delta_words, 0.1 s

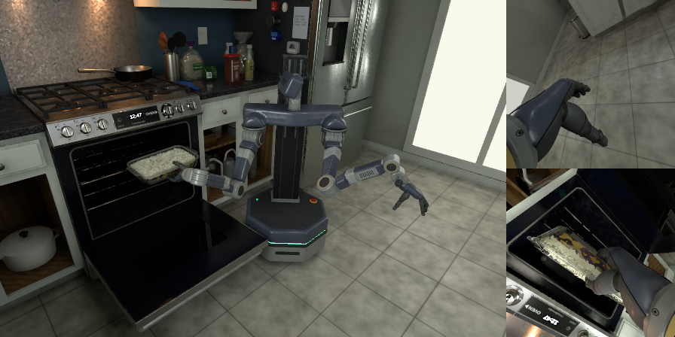R -366 674 1365, -66 -38 65, -20 92 34, 49, tips 16 47 121, 21 111 121, 3 111 124, -15 108 121, -28 104 102. L 710 793 1172, 0 100 0, -95 0 30, 96, tips 15 12 123, 21 -106 124, 4 -106 125, -13 -107 122, -28 -104 102. Camera 1358, 1 45 89, 100 -2 0

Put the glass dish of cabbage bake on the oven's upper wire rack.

R right 1 down 6 away 2 tipaway 2 tipleft 4 close 15t501521490i501479506m501479503r500479504l501496502 L down 16 tipaway 0
